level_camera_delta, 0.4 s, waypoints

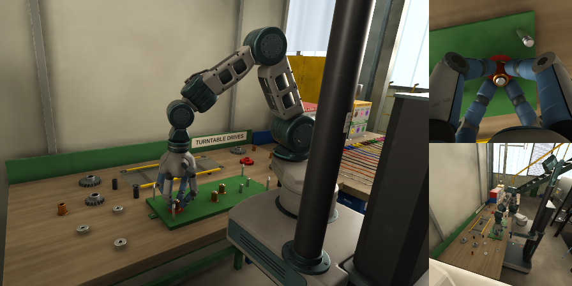R -90 400 693, -2 100 -1, -94 -2 34, 23, tips 0 -21 157, 21 0 157, 0 21 158, -20 0 157. Base. Camera 443, 2 30 96, 100 -6 0

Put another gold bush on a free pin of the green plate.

R481447498501498499513t500492500i507500500m500508500r492500500 B500500500
